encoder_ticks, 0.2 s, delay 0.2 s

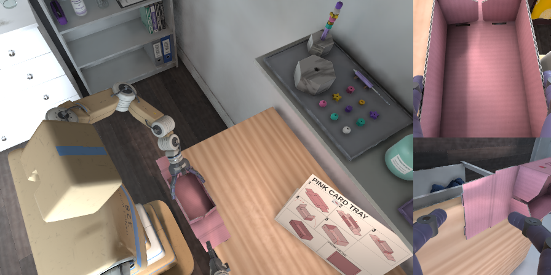R joints 63 71 -105 112 -23 6 33, 307 -251 824, 18 64 -75, -2 76 64, 70, tips 0 -49 146, 0 38 147. L joints 58 31 -88 97 -40 -6 142, 343 28 821, 2 -67 -74, -100 -3 0, 126, tips 0 76 145, 0 -73 147. Torso joints 527. Base. Camera 191 -345 2058, 25 40 -88, 88 -48 3
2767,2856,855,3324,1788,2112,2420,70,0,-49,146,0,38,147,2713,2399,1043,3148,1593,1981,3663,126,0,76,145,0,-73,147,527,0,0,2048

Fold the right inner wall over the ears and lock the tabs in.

2596,2821,846,3080,2022,2406,2364,46,0,-32,146,0,28,147,2701,2390,1038,3124,1604,1984,3644,121,0,75,145,0,-72,147,527,0,0,2048
